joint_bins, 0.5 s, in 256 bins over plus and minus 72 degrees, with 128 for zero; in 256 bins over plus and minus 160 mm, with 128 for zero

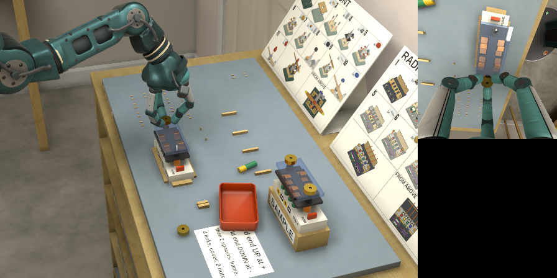R joints 5 22 78 -27 -70 -135, 545 -89 940, -2 0 -100, -68 74 1, 18, tips 0 -18 151, 15 9 151, -14 8 151. Torso joints 835. Base. Camera -174 -954 1737, 56 57 -61, 72 -69 2

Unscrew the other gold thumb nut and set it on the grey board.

134 124 134 159 140 76 6 128 128 128 128 128 128 128 128 128 128 128 128 128
